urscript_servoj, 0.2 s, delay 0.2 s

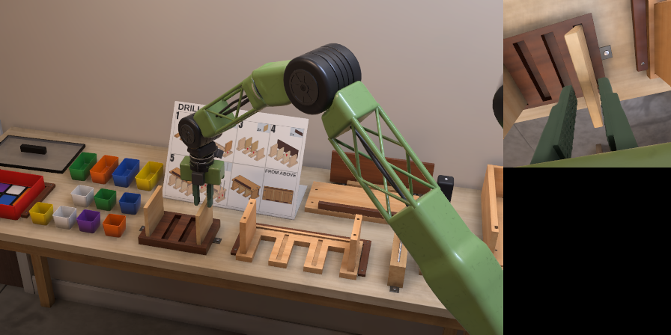R joints -5 46 84 0 50 61, 965 78 119, 0 0 -100, -83 -56 0, 26. Torso joints 614. Base. Camera -308 1034 1224, 64 -57 -53, -66 -75 1
servoj([-0.0855, 0.8000, 1.4709, 0.0009, 0.8723, 1.0599])
rq_move(191)
set_torso([0.614])
set_base([0.000, 0.000, 0.0000])

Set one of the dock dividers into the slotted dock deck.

servoj([-0.0852, 0.8281, 1.4880, 0.0009, 0.8263, 1.0595])
